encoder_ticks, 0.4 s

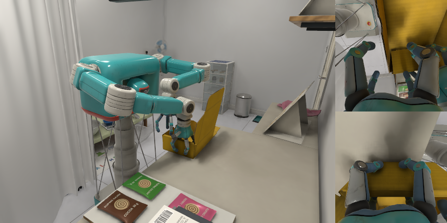R joints 82 36 -84 93 -94 72 116, 453 -84 827, 0 7 -100, -74 67 5, 50, tips 0 -31 121, 31 0 121, 0 32 121, -31 0 121. L joints 89 19 -79 104 -101 79 144, 353 -51 885, 10 -12 -99, 75 66 -1, 89, tips 0 51 123, 51 0 124, 0 -51 123, -53 0 123. Torso joints 408. Base. Camera 857 -856 1327, -51 79 -34, 84 55 2
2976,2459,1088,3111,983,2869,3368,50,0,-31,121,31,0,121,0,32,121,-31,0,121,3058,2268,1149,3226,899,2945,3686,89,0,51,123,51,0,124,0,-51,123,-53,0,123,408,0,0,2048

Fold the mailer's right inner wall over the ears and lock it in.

2969,2461,1086,3108,980,2863,3362,50,0,-34,122,30,0,121,0,31,121,-32,0,122,3056,2251,1144,3204,894,2942,3678,89,0,51,124,51,0,124,0,-51,123,-52,0,123,407,0,0,2048
